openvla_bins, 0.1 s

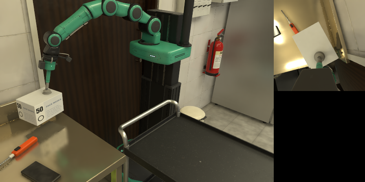R -450 12 1186, -22 93 30, -60 -37 71, 0. Camera 702, 3 -90 -44

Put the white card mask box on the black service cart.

139 126 123 128 125 126 0
